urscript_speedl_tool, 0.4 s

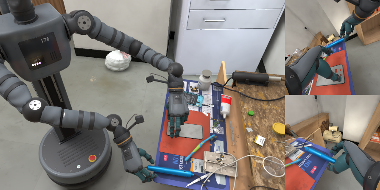R 32 799 383, 64 77 0, 1 0 -100, 39, tips 15 20 124, 24 74 125, 6 74 125, -10 40 66, -21 39 60. L 115 762 549, -4 98 -21, -9 20 97, 90, tips 15 5 125, 23 -101 126, 6 -99 126, -10 -40 66, -22 -39 59. Camera 820, 0 73 69, 100 0 0

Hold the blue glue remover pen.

speedl(in_tool([-0.001, 0.000, 0.002, 0.00, 0.00, 0.00]), a=5) # right
rq_move(150) # right
set_thumb([0.000, 0.000, 0.000]) # right
set_index([0.000, 0.000, 0.000]) # right
set_middle([0.000, 0.000, 0.000]) # right
set_ring([0.000, 0.000, 0.000]) # right
set_little([0.000, 0.000, 0.000]) # right
speedl(in_tool([0.029, -0.052, -0.007, 0.48, 0.03, -0.51]), a=5) # left
rq_move(16) # left
set_thumb([0.000, 0.000, 0.000]) # left
set_index([0.000, 0.000, 0.000]) # left
set_middle([0.000, 0.000, 0.000]) # left
set_ring([0.000, 0.000, 0.000]) # left
set_little([0.000, 0.000, 0.000]) # left
